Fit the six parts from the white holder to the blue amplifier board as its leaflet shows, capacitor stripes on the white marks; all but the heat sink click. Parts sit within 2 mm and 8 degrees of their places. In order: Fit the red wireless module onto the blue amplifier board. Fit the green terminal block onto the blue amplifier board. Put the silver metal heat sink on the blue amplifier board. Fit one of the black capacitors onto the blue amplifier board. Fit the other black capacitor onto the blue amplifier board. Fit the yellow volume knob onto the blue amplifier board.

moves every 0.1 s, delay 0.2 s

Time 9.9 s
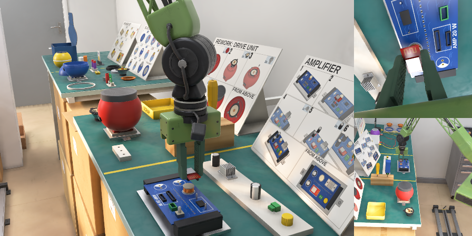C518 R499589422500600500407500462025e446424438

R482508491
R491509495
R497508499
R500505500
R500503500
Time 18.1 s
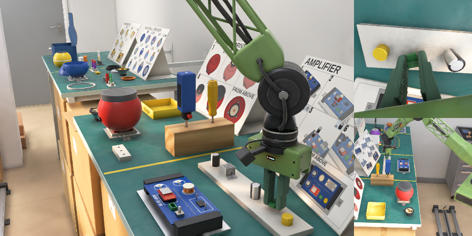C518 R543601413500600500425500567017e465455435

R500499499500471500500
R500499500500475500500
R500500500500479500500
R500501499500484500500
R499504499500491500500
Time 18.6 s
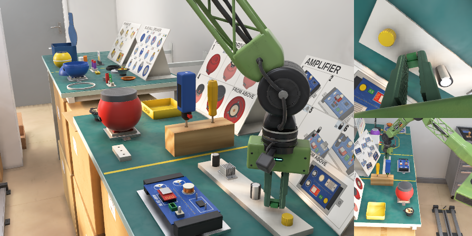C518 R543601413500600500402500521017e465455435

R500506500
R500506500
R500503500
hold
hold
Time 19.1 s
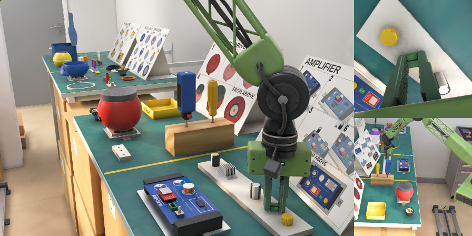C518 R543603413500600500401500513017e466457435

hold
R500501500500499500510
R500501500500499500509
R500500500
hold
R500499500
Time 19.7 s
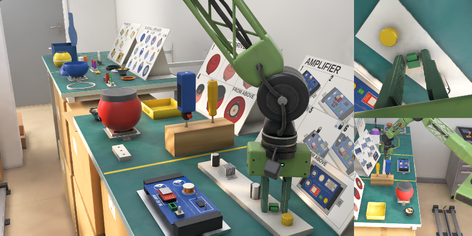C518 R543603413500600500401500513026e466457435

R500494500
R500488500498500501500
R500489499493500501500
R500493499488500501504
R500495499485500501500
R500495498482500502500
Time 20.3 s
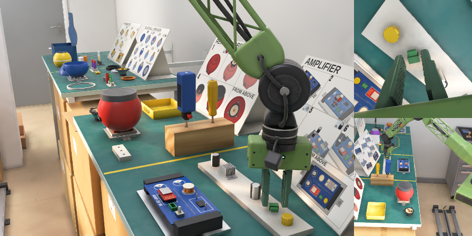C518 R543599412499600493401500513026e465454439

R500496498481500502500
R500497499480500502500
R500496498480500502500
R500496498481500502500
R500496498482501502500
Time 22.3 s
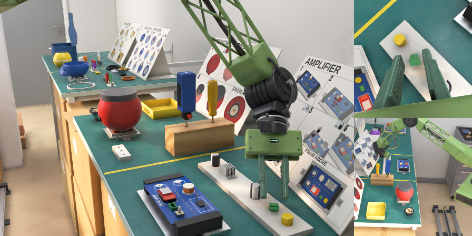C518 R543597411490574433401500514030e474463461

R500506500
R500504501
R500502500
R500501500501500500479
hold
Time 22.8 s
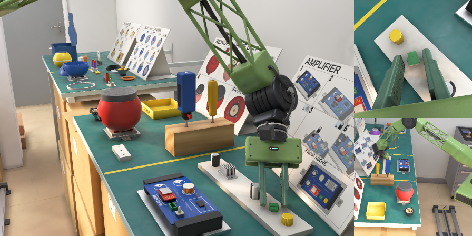C518 R543600410490574433401500515030e475465461

hold
hold
hold
hold
hold
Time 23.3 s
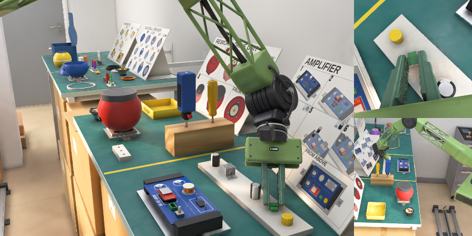C518 R543600410490574434401500515017e474465461

R500497500501501500500
R500494500504502499500
R500495501511504498500
R499499501517505497500
R499501501521507497500
R499501502524508495500
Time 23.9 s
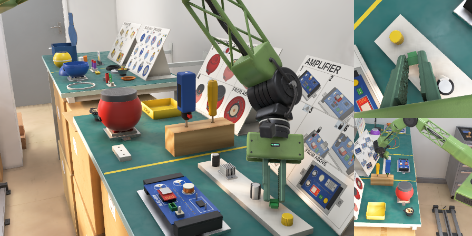C518 R543598411489583446402500520017e472461456

R500500502525508494500
R500500502525508493500
R501501503524508493500
R500500502524508492500
R500500502523508492500
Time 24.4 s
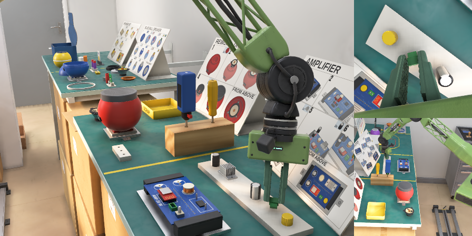C518 R543599412495599486406500534017e466455441

R501500502522508491500
R501500502521507491500
R501499501521507490500
R501499501520507490500
R501500501520507489500
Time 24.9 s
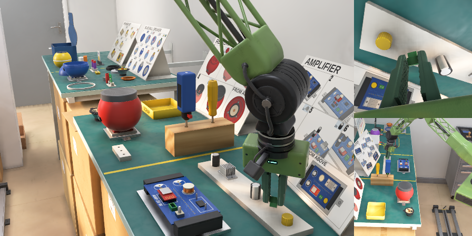C518 R543598413513596524412500547017e461453425

R501500502519507489500
R500500500519507489500
R501499501518507488500
R501500500516507489500
R501500500513505491500
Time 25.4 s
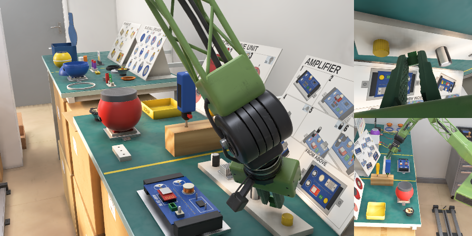C518 R544598414536578551419500558017e457456412

R501503500509503494500
R500506500
R500506500501501499500
R500504500
R500502500
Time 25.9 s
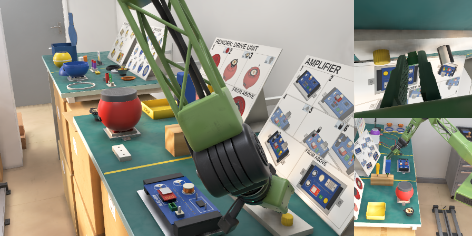C518 R544599414546567558422500562017e457461407

hold
hold
R500502500500500500510
R500502500500500500509
hold
hold
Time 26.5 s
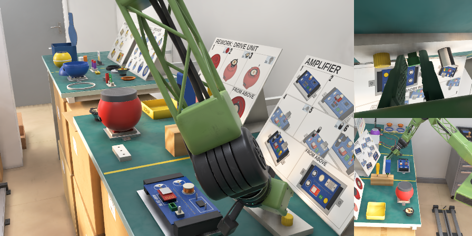C518 R544600414546567558422500563026e457462407

R500498500
R500493500
R499487500499498500500
R499487500497493502500
R499491500494486504497
R499496500491480505497
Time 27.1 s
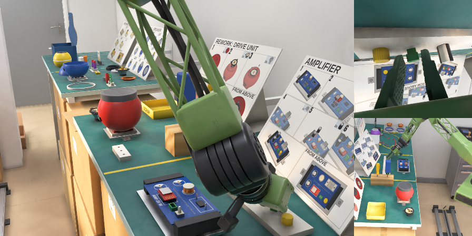C518 R544596414545568558421500561026e456459407

R498498500488476506500
R498499500486474505500
R498500500486474504500
R498500499486474503500
R499500499486474501500
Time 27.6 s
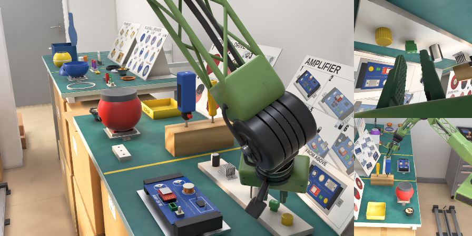C518 R543594414514582555403501524023e460461414

R499500499486474499500
R499500499486474498500
R500500500486473497500
R500500500486473496500
R500500500487474494500
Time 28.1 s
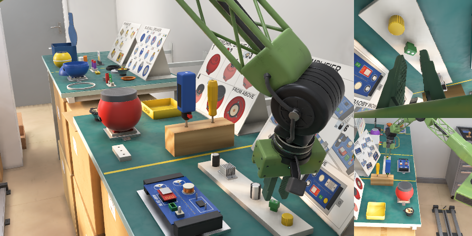C518 R542594413492594533403501476023e464461424

R500499499488475493500
R501499500489476493500
R501500500491479493500
R502500500493483494500
R501500500495488495500
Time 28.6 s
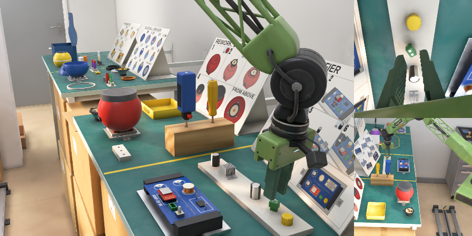C518 R543594413494600508425500434023e464454434

R501503501497492497500
R500503500498495498500
R500503500
R500502500
hold
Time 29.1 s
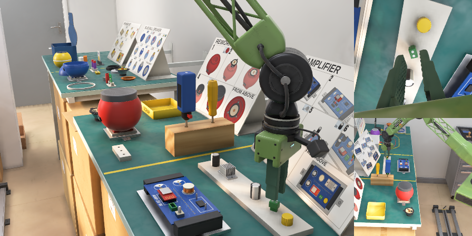C518 R543595413500600500438500422023e464451436

hold
hold
R500505500500501500500
R500509500
R500511499
R500510500
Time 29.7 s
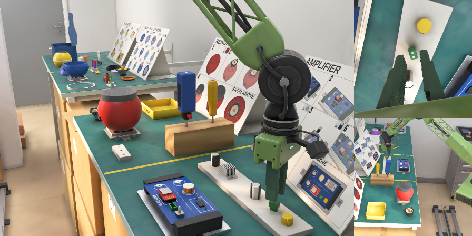C518 R543597413500600500437500422023e464453436

R500508500
R500506500
hold
hold
R500500500500500500477
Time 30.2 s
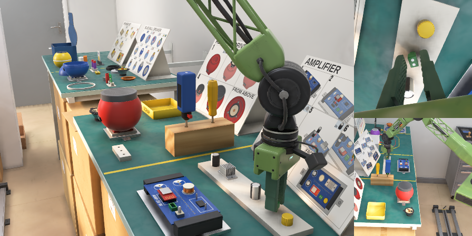C518 R543601413500600500437500422023e465456435

hold
hold
hold
hold
hold
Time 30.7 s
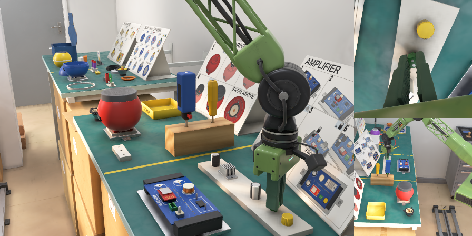C518 R543601413500600500437500422011e465456435

R500499500
R499494500
R497487500500501500500
R488480499500503500500
R478477497500505500500
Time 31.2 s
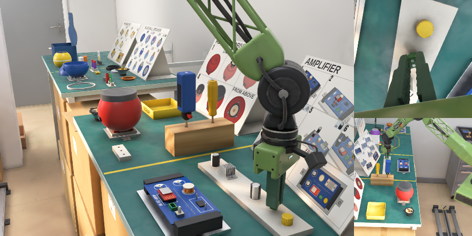C518 R543599413500600500437500423011e464453435

R465478496500509500500
R457482495500513500500
R454488495500516500500
R453492495500517501500
R453496494500518501500
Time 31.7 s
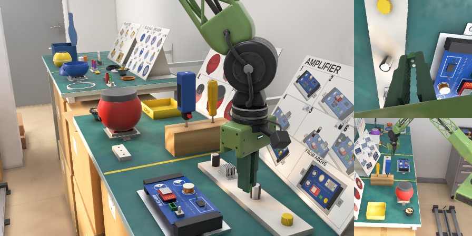C518 R524588411501600499423500437011e454436434

R452498494501517501500
R455500495501513501500
R460503495500510501500
R468506496500506501500
R477508498500503500500
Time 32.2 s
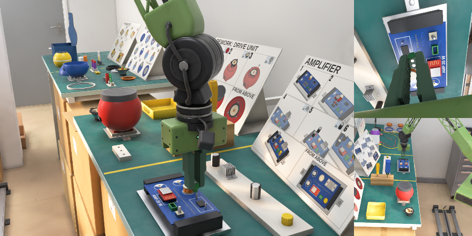C518 R500588408500600500408500460011e444425429

R488510499
R496509500
R500507500
R500503500
hold
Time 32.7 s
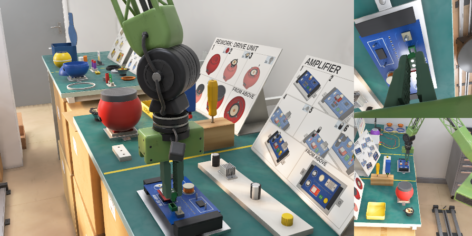C518 R493592408500600500407500462011e444426427

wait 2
R501502499
R501504499
R500505500
R500504500500499500500
R500504500
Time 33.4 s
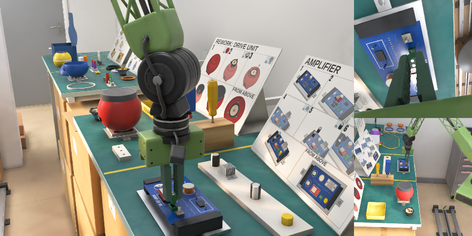C518 R493594408500600500407500462011e445427427

R500504500
R500504500
R500504500
R500505500
R500504500
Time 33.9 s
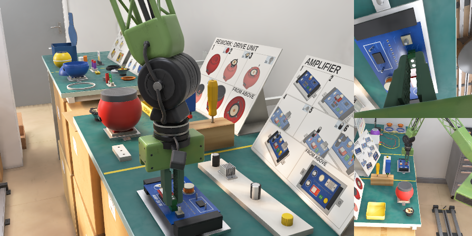C518 R493596408500600500408500462011e446429427

R500505500
R500507500
R500508500
R500509500
hold
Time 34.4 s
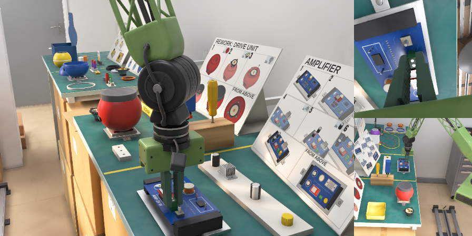C518 R493596408500600500408500462011e446429426

hold
R500505500
R500502500
R500500500
R500498500
R500497500
hold
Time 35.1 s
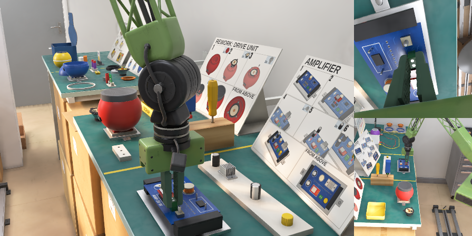C518 R493596408500600500408500462011e446429427

hold
R500497500500500500510
R500497500500500500509
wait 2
R500498501
R501491501
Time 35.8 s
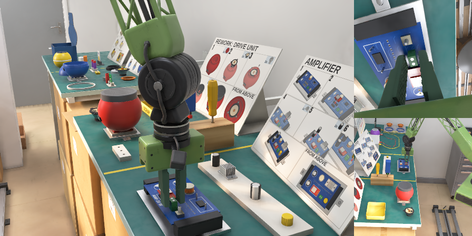C518 R493595408500600500408500462020e446428427

R505486508
R513485519
R521488530500500500518
R526492537
R529496541
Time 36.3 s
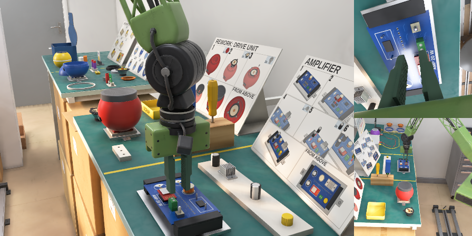C518 R499589415500600500408500462020e446425434

R530498542
R530499542
R529500542
R528502541
R526504537
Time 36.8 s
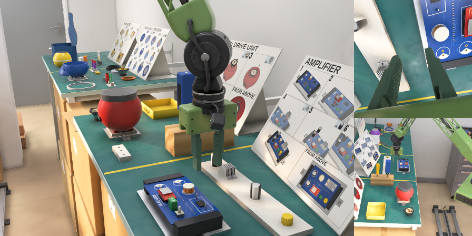C518 R515588437500600500408500462038e453428450

R521507530500501500500
R516509523
R511509514
R504510506
R501508501
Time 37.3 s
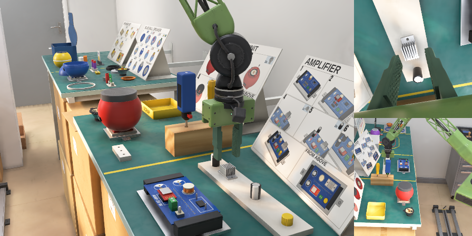C518 R526591452499600499407499462038e459435461

R500505500
hold
hold
hold
R500505500
R500510500
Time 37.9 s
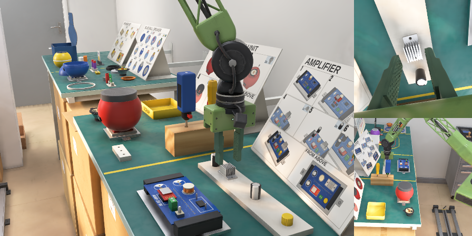C518 R526594452500600500407500462038e460436461

R500512500
R500511500
R499509500
R500508500
hold
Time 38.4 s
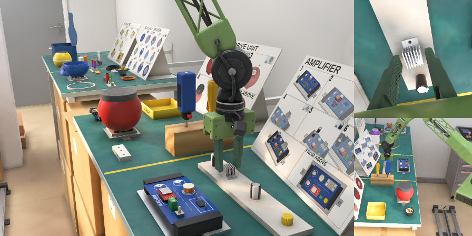C518 R526599452500600500407500462038e462440460

R500501499
R500500500500500500478
R500500500
hold
hold
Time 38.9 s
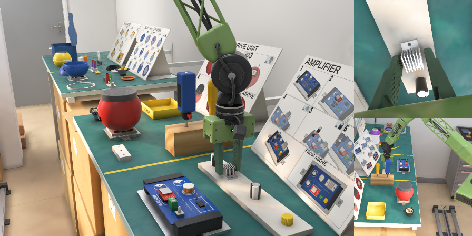C518 R526600452500600500407500462026e463441460

hold
hold
R500499500
R500494500
R499487498
R496480492
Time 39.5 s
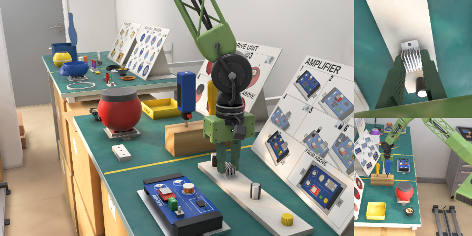C518 R526600452500600500407500462025e462440460

R493477484
R489478474
R485481466
R482486460
R482490459
